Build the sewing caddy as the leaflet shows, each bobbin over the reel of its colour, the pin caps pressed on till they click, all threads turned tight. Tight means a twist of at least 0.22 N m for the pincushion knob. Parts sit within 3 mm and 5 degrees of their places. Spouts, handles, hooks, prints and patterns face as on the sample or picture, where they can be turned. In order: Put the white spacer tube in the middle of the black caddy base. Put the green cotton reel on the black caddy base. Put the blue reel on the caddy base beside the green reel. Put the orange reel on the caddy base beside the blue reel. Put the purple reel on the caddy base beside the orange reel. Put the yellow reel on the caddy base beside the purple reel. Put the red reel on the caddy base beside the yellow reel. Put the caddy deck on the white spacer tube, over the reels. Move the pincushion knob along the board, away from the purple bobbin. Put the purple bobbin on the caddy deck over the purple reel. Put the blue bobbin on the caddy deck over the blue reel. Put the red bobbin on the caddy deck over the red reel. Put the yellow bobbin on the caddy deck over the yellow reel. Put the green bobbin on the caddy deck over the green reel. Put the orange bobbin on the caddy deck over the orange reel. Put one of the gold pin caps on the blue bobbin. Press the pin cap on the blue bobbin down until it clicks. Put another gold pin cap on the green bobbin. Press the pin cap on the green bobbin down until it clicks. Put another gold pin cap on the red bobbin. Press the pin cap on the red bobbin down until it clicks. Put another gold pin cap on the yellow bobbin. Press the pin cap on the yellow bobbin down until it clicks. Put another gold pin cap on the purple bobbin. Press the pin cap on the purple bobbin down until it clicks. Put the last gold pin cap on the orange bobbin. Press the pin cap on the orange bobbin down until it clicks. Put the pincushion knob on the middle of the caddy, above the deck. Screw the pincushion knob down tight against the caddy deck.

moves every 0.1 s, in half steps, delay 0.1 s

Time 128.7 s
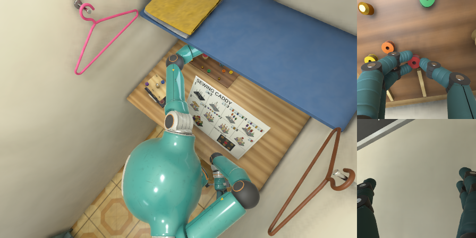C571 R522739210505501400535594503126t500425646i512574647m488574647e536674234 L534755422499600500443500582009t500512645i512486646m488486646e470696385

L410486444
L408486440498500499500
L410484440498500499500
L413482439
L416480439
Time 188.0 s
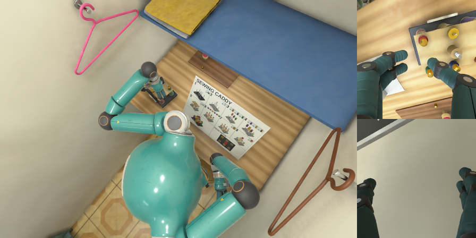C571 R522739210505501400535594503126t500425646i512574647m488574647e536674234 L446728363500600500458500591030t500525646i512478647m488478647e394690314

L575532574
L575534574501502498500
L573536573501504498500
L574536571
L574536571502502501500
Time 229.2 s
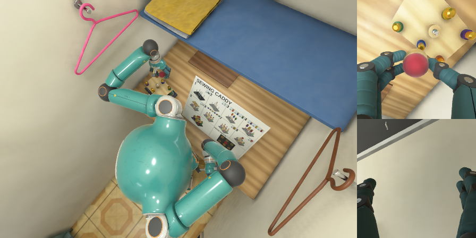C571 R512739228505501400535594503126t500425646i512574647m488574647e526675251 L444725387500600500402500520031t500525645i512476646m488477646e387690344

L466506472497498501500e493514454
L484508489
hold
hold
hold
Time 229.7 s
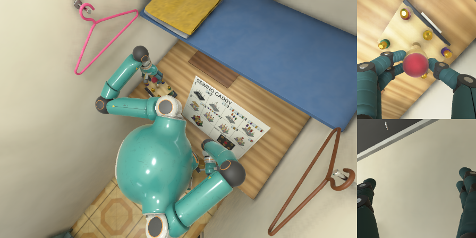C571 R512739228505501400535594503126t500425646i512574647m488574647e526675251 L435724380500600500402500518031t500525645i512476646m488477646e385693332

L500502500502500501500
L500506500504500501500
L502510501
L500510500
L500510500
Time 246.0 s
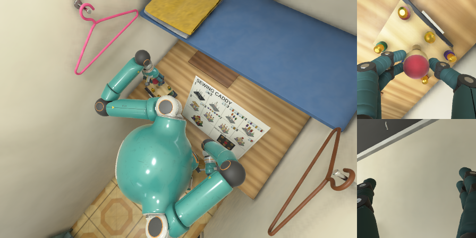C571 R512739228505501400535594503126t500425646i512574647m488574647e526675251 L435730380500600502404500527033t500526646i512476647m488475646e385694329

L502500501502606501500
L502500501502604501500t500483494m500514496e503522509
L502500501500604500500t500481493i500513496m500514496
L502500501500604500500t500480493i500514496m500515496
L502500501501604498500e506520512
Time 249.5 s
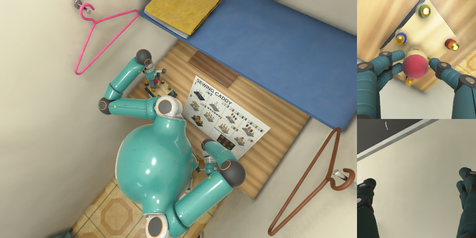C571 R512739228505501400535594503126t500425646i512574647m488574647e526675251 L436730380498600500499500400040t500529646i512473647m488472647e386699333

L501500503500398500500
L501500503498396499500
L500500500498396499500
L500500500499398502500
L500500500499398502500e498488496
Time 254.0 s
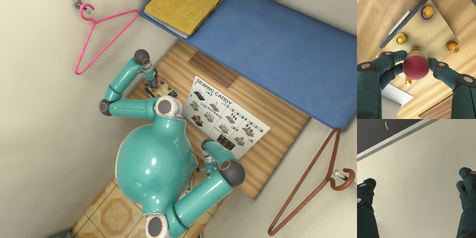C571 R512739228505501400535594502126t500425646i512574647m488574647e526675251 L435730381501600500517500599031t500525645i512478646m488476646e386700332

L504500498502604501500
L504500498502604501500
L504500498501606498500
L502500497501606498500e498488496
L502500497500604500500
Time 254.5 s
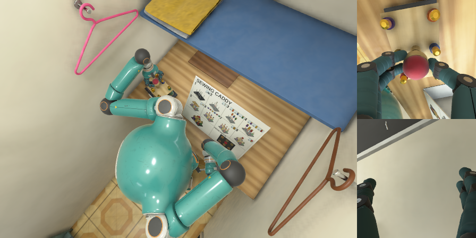C571 R512739228505501400535594502126t500425646i512574647m488574647e526675251 L436730381501600499591499541031t500525645i512478646m488476646e386701333

L502500497500604500500
L502500497500604500500
L501500496501604498500e499496497
L501500496501604498500e497484491
L499500497500604500500
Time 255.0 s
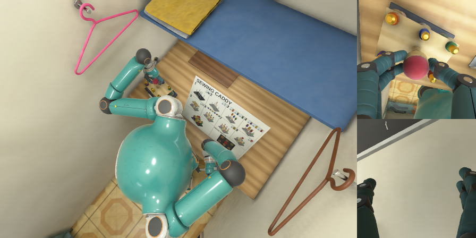C571 R512739228505501400535594503126t500425646i512574647m488574647e526675251 L436730381500600499585500448031t500525645i512478646m488476646e386700334

L499500497500604500500
L499500497500604500500
L498500496500604500500e495490489
L497500498500604500500
L498500499500604500500
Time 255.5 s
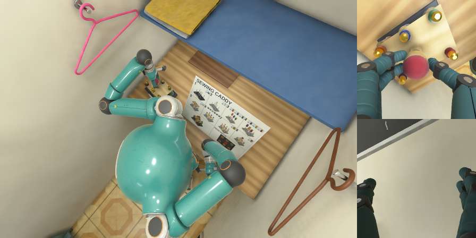C571 R512739228505501400535594503126t500425646i512574647m488574647e526675251 L436730380498600500504500400031t500525645i512478646m488476646e386699333

L498500499500598500500
L498500499500562500500
L497500501500522500500
hold
hold
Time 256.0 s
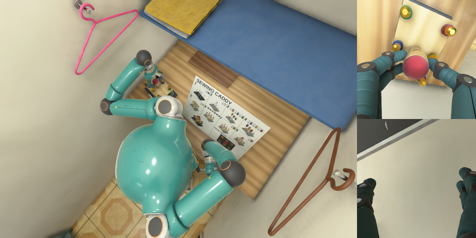C571 R512739228505501400535594503126t500425646i512574647m488574647e526675251 L436731380498600501449500414031t500525645i512478646m488476646e386701333

L499500502500496500500t500484495i500511497m500512497
L499500502500494500500t500495499i500504499m500504499
L499500502500486500500t500501500i500499500m500499500
L500500500500472500500t500502500i500498500m500498500
L500500500500440500500t500503500i500497500m500497500
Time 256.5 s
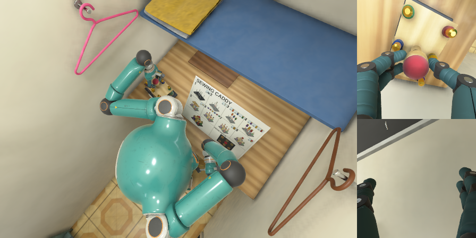C571 R512739228505501400535594503126t500425646i512574647m488574647e526675251 L436730380499600501456500410034t500526646i512476647m488475647e386701333

L500500500498412499500t500504500i500496500m500496500
L500500500498400499500i500495500
L502500501499398502500
L502500501499398502500i500498500
L501500503500396500500
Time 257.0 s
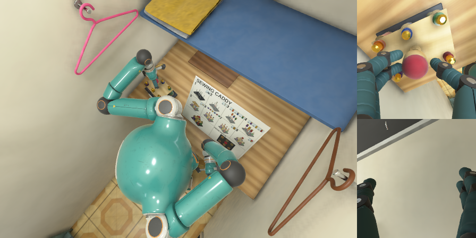C571 R512739228505501400535594503126t500425646i512574647m488574647e526675251 L436730380498600499538500407043t500531646i512471647m488470647e385696332

L499500502500396500500e497490493
L500500500500398500500
L500500500498398499500
L500500500498398499500
L499500502500398500500e499490494
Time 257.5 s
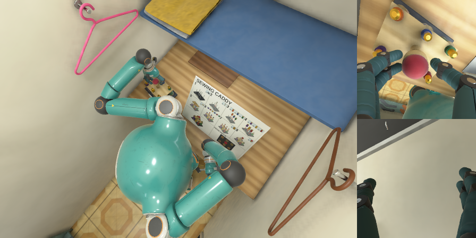C571 R512739228505501400535594503126t500425646i512574647m488574647e526675251 L436731380500600498595500469043t500531646i512471647m488470647e385692331

L499500502500398500500
L500500500500398500500e499498494
L498500499499398502500e499504497
L500500500497398501500e499504497
L500500500498396499500e501502496
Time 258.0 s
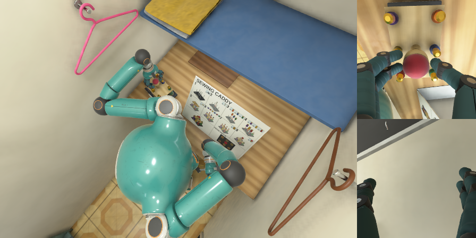C571 R512739228505501400535594503126t500425646i512574647m488574647e526675251 L436731380501600499573500568043t500531646i512471647m488470647e384690329

L498500499500396500500e498502492
L498500499499398502500e499500497
L500500500499398502500e500500500
L500500500500398500500e501500498
L500500500500398500500e499502497
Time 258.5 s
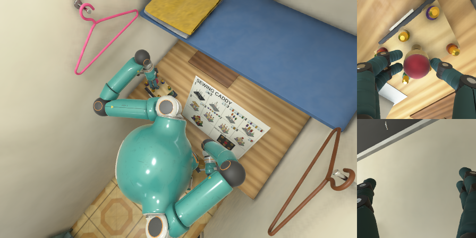C571 R512739228505501400535594503126t500425646i512574647m488574647e526675251 L436731380501600501486500599043t500531646i512471647m488470647e384690328

L500500500498398499500e500500500
L501500498498398499500e500500500
L499500497499398502500e500500500
L501500498499398502500e501500503
L502500501500396500500e501500503
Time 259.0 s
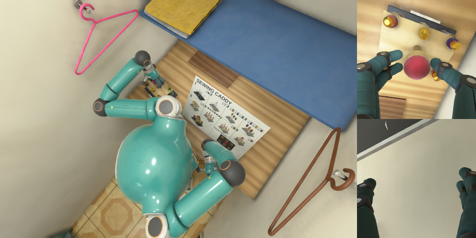C571 R512739228505501400535594503126t500425646i512574647m488574647e526675251 L436731380500600502411499545043t500531646i512471647m488470647e384691328

L500500500498396499500e501498503
L500500500498404499500e501498503
L500500500500440500500
hold
hold
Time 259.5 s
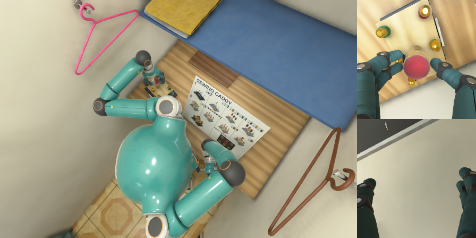C571 R512739228505501400535594503126t500425646i512574647m488574647e526675251 L436731380499600502404500472043t500531646i512471647m488470647e384690329

hold
Lt500494500i500505500m500505500
L500500500500502500500
L500500500500506500500t500494500i500505500m500505500
L500500500500514500500t500500499i500505500m500505500
L500500500500550500500i500505500m500505500
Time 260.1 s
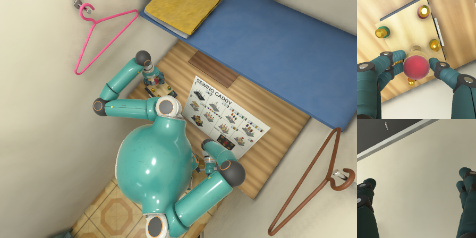C571 R512739228505501400535594503126t500425646i512574647m488574647e526675251 L436731380499600502403500475035t500527646i512475647m488475647e384690328

L500500500500586500500i500506500m500500499e503522507
L500500500500604500500t500495499i500502499m500503499
L499500502500608500500t500487497i500507498m500508498
L499500502502608501500t500480494i500512495m500514496
L502500501503608499500m500513496e502524504
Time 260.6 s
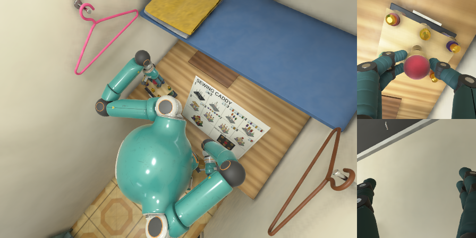C571 R512739228505501400535594503126t500425646i512574647m488574647e526675251 L436731380500600501417500555032t500527645i512478647m488477646e385694329

L502500501501608498500i500513496m500514496
L502500501500608500500t500480493i500514495m500515495
L503500502502608501500e504520512
L503500502500608500500
L503500502501608498500
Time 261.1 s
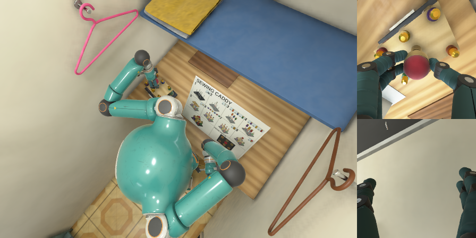C571 R512739228505501400535594503126t500425646i512574647m488574647e526675251 L435731380501600500503500600031t500526645i512479646m488477646e386700331

L504500501501608498500e499494502
L504500501501608498500
L506500499500608500500
L506500499503608499500
L506500499503610499500e498486499
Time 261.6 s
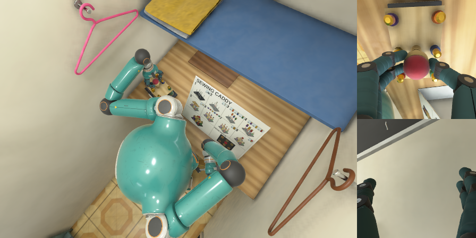C571 R512739228505501400535594503126t500425646i512574647m488574647e526675251 L436731381501600498586500551031t500525645i512478646m488477646e386701333

L504500498500610500500
L504500498500608500500
L504500498501608498500
L504500498501606498500e498488496
L502500497500596500500
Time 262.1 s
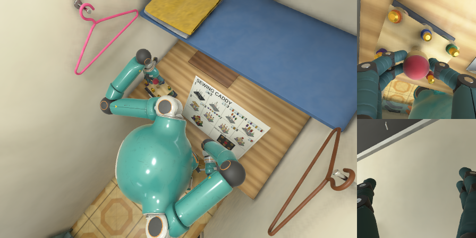C571 R512739228505501400535594503126t500425646i512574647m488574647e526675251 L436731381499600499589500454031t500525645i512478646m488477646e386701334

L502500497500584500500
L502500497498578499500
L502500497498576499500
L502500497501576498500
L502500497501576498500e499490494
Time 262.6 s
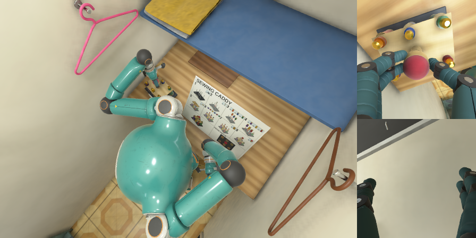C571 R512739228505501400535594503126t500425646i512574647m488574647e526675251 L436731380498600499531500405031t500525645i512478646m488477646e386701334

L501500498500576500500e496476492
L501500498500578500500
L501498498500578500500
L501498498500572500500
L501500498500544500500
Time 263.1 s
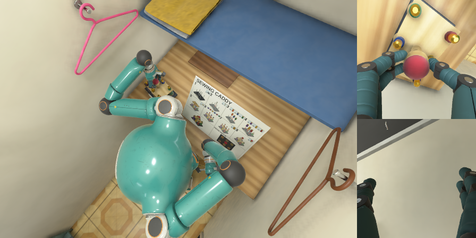C571 R512739228505501400535594502126t500425646i512574647m488574647e526675251 L436731380498600501461500408031t500525645i512478646m488477646e386700333

hold
L501498498498502499500
hold
L501500498500500500500
hold
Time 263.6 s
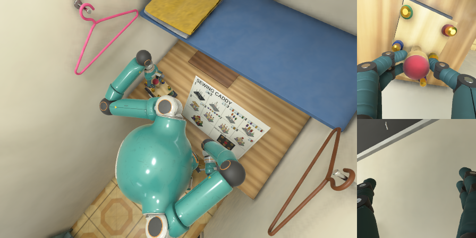C571 R512739228505501400535594503126t500425646i512574647m488574647e526675251 L436731380499600501449500414031t500525645i512478646m488477646e386701333

hold
L501498498500498500500t500486495i500511496m500512496
L501498498500494500500t500495499i500504499m500504499
L501500498498486499500t500501500i500499500m500499500
L501500498498472499500t500502500i500498500m500498500
L500500500499442502500t500503500i500497500m500497500
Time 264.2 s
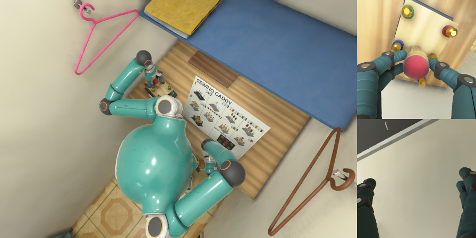C571 R512739228505501400535594503126t500425646i512574647m488574647e526675251 L436731380499600501454500411033t500526645i512477647m488475646e386701333

L500500500499414502500t500504500i500496500m500497500
L499500502500402500500t500502500
L499500502500400500500i500496500m500498500
L502498501498398499500
L502500501498398499500t500501500e498486496
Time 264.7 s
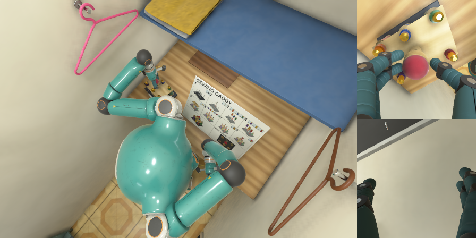C571 R512739228505501400535594503126t500425646i512574647m488574647e526675251 L436731380498600500527500404041t500530645i512472647m488472647e385696332

L499500502500400500500
L499500502499400502500
L500500500499398502500
L499500502500398500500e499488494
L499500502500400500500
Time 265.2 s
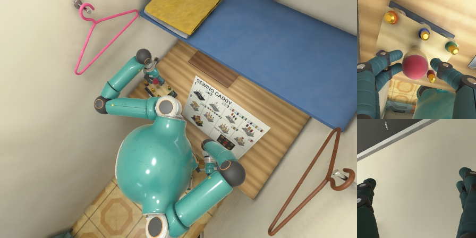C571 R512739228505501400535594503126t500425646i512574647m488574647e526675251 L436731380499600498594500466043t500531645i512471647m488471647e385691331

L500500500500406500500e501498496
L500500500500442500500
L500500500500480500500
hold
hold
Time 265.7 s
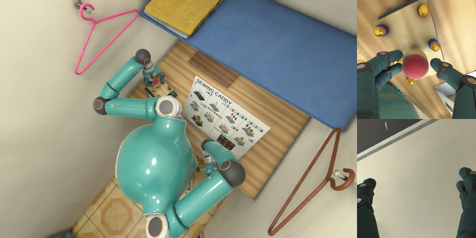C571 R512739228505501400535594503126t500425646i512574647m488574647e526675251 L436731381501600499596500529043t500531645i512471647m488471647e385690330

Lt500496500i500504500m500504500
L500500500500502500500t500495500i500505500m500505500
L500500500500506500500t500495500i500505500m500505500
L500500500500512500500t500495500i500505500m500505500
L500500500500534500500t500499500i500501500m500501500
L500500500500556500500t500493498i500506498m500505498
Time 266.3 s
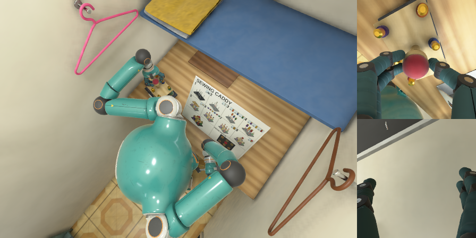C571 R512739228505501400535594503126t500425646i512574647m488574647e526675251 L436731381500600499597500525034t500526646i512475647m488475647e385690330

L502500501500568500500t500485495i500511497m500511497
L503500499501570498500i500511497
L500500500501570498500i500511497m500511497
L500500500500568500500t500485494i500513496m500513496
L500500500500568500500t500483494i500514496m500514496
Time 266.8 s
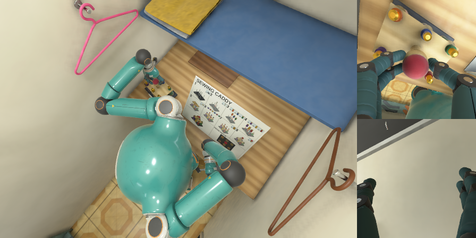C571 R512739228505501400535594503126t500425646i512574647m488574647e526675251 L436731380500600499592500460032t500525645i512476646m488476646e385693331

L500500500501566498500t500482493i500515495e502518504
L502498501500552500500
L502498501500534500500
L502500501500526500500
L500500500500494500500
